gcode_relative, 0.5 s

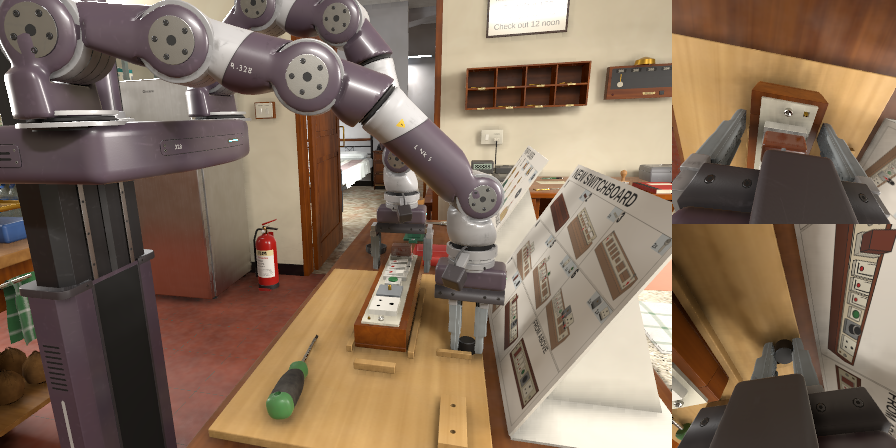R 578 -49 29, -1 -1 -100, 100 -8 0, 23. L 452 190 62, 0 4 -100, 100 -1 0, 94. Base. Camera 551 -662 363, -26 93 -24, 96 26 -3

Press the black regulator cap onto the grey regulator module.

T1 G91 G1 X0.0 Y0.0 Z0.0 A0.0 B0.0 C0.0 S0.4
T2 G91 G1 X-0.1 Y0.4 Z-5.1 A0.0 B0.0 C0.0 S53.5
